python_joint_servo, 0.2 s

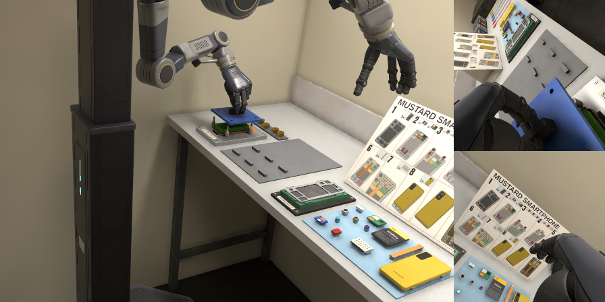R joints -6 102 87 118 -68 -100 -110, 355 -415 381, 0 0 -100, 100 0 0, 96, tips 15 -12 123, 21 106 124, 4 106 125, -13 107 122, -28 104 102. L joints 8 10 15 87 39 -99 -112, 422 204 102, 24 -4 -97, 2 100 -3, 9, tips 15 -33 124, 24 -57 125, 7 -57 126, -10 -43 56, -22 -41 51. Torso joints 751. Base. Camera -490 -1119 679, 51 75 -42, 85 -51 10
right.servo_j([-0.101, 1.784, 1.522, 2.060, -1.179, -1.753, -1.919])
right.gripper.move(0.096)
right.move_thumb(0.015, -0.012, 0.123)
right.move_index(0.021, 0.106, 0.124)
right.move_middle(0.004, 0.106, 0.125)
right.move_ring(-0.013, 0.107, 0.122)
right.move_little(-0.028, 0.104, 0.102)
left.servo_j([0.140, 0.172, 0.257, 1.520, 0.680, -1.729, -1.961])
left.gripper.move(0.009)
left.move_thumb(0.015, -0.033, 0.124)
left.move_index(0.024, -0.057, 0.125)
left.move_middle(0.007, -0.057, 0.126)
left.move_ring(-0.010, -0.043, 0.056)
left.move_little(-0.022, -0.041, 0.051)
torso.move(0.751)
base.move(0.000, 0.000, 0.000)

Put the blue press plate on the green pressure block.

right.servo_j([-0.100, 1.783, 1.523, 2.059, -1.178, -1.752, -1.919])
left.servo_j([0.164, 0.165, 0.268, 1.498, 0.671, -1.733, -2.007])
left.gripper.move(0.000)
left.move_thumb(0.016, -0.050, 0.118)
left.move_index(0.023, -0.049, 0.122)
left.move_middle(0.006, -0.048, 0.122)
left.move_ring(-0.010, -0.043, 0.055)
left.move_little(-0.021, -0.041, 0.051)
